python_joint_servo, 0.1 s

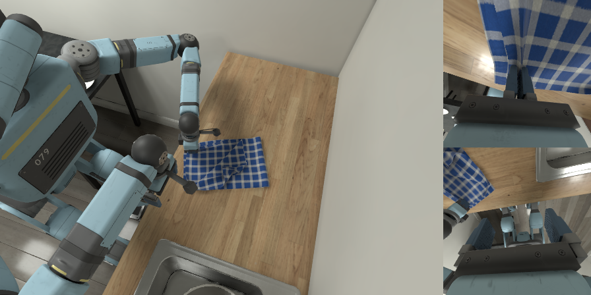R joints 101 23 -84 104 -77 98 -98, 509 -40 266, 0 0 -100, 0 -100 0, 94. L joints 70 52 -85 122 74 -88 90, 467 238 16, 0 0 -100, 35 -94 0, 6. Torso joints 298. Camera 749 -289 944, -16 52 -84, 95 32 2
right.servo_j([1.766, 0.397, -1.466, 1.809, -1.351, 1.702, -1.706])
right.gripper.move(0.094)
left.servo_j([1.223, 0.908, -1.478, 2.122, 1.292, -1.531, 1.563])
left.gripper.move(0.006)
torso.move(0.298)

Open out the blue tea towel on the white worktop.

left.servo_j([1.225, 0.899, -1.478, 2.120, 1.294, -1.535, 1.569])
left.gripper.move(0.003)
